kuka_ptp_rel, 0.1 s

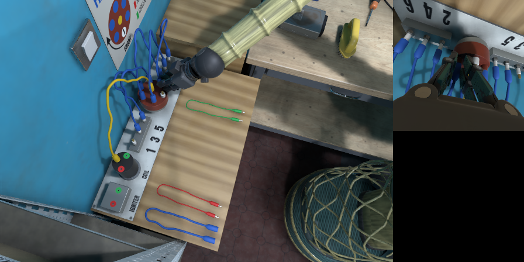R joints 120 30 38 87 -103 -38 75, 990 -258 131, 63 -9 -77, 14 99 0, 16. Torso joints 582. Camera 827 219 953, 4 -36 -93, -99 -15 2

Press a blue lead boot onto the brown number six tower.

GRIP(26.6)
